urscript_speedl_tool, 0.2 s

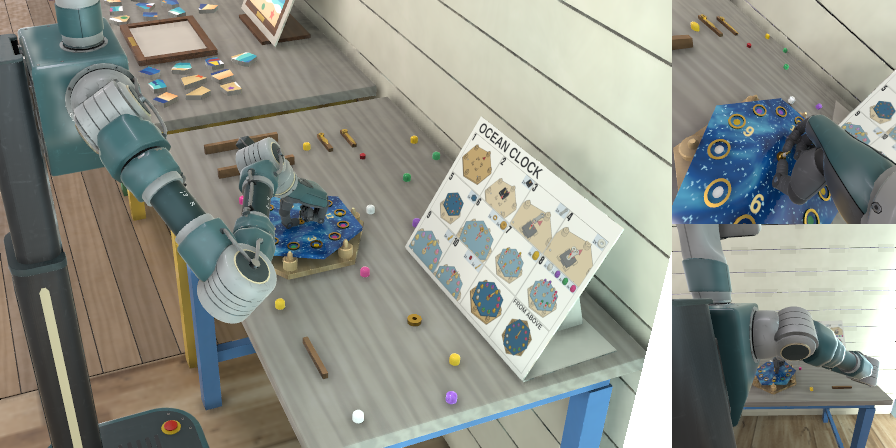R -66 1012 1530, -6 100 7, 85 1 52, 4, tips 17 32 106, 19 59 107, 6 44 67, -10 41 60, -22 40 54. Base. Camera 1049, 0 55 83, 100 0 0

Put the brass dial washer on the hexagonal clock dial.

speedl(in_tool([-0.037, 0.003, -0.084, 0.01, -0.03, -0.14]), a=5)
rq_move(226)
set_thumb([-0.002, -0.022, -0.001])
set_index([-0.007, 0.026, -0.002])
set_middle([0.000, 0.000, 0.007])
set_ring([0.000, 0.000, 0.005])
set_little([-0.001, -0.002, 0.008])
set_base([0.000, 0.000, 0.00])
